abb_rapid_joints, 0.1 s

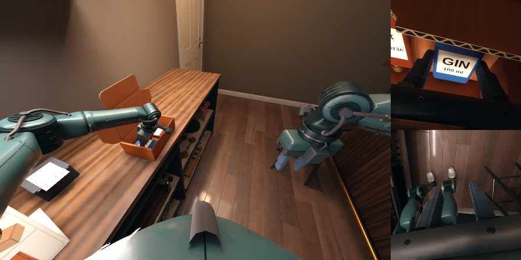R joints 103 67 -97 130 -84 90 62, 345 -251 1086, 1 0 -100, 0 -100 0, 40. L joints 79 33 -99 76 -113 85 -55, 553 271 928, 8 35 -93, -98 21 -1, 64. Torso joints 487. Base. Head 3 42. Camera 113 4 1421, 74 4 -67, 5 -100 0
T_ROB_R: MoveAbsJ [102.9,67.3,-97.3,129.8,-83.7,90.1,62.0], vmax, fine, tool0;
T_ROB_R: g_MoveTo 39.6;
T_ROB_L: MoveAbsJ [79.4,33.2,-99.0,75.7,-113.3,85.0,-54.8], vmax, fine, tool0;
T_ROB_L: g_MoveTo 63.6;
Set_torso [486.5];
Set_base [0.0,0.0,0.0];
Set_head [2.9,42.0];

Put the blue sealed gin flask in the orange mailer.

T_ROB_R: MoveAbsJ [102.9,67.2,-97.4,129.6,-83.7,90.1,62.0], vmax, fine, tool0;
T_ROB_L: MoveAbsJ [79.0,33.1,-99.1,75.4,-113.5,84.6,-54.7], vmax, fine, tool0;
T_ROB_L: g_MoveTo 59.5;
Set_base [0.1,0.0,0.0];
Set_head [2.9,41.8];
